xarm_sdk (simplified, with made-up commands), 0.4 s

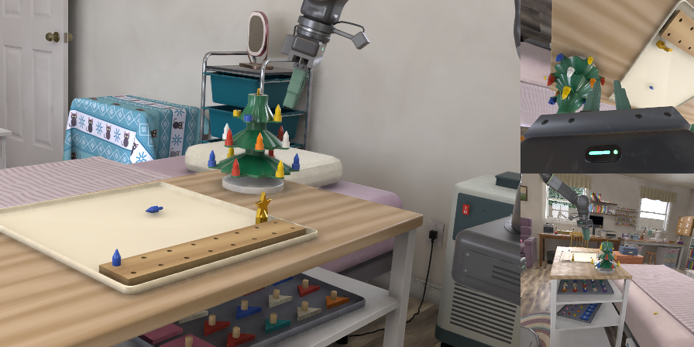R 539 125 1001, 21 14 -97, -56 83 0, 22. Base. Camera -380 1074 1158, 70 -67 -22, -68 -73 6
arm.set_servo_cartesian([538.6, 124.5, 1000.5, -179.8, 14.4, -145.6])
arm.set_gripper_position(169)
base.move(0.0, 0.0, 0.0)

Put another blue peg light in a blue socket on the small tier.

arm.set_servo_cartesian([507.9, 217.8, 979.5, -180.1, 14.1, -130.2])
base.move(0.1, 0.2, 0.0)
